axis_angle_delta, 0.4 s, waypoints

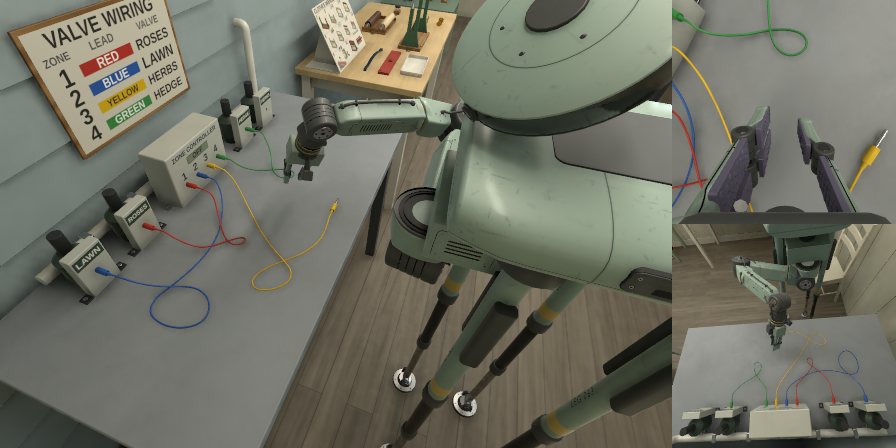R 593 -217 116, 40 -24 -89, -84 -49 -24, 28. Base. Camera 257 482 726, 20 -66 -72, -95 -32 3

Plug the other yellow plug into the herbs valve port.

position: -8.1 0.1 -1.7; rotation: 0.42 0.55 -0.73 31.6
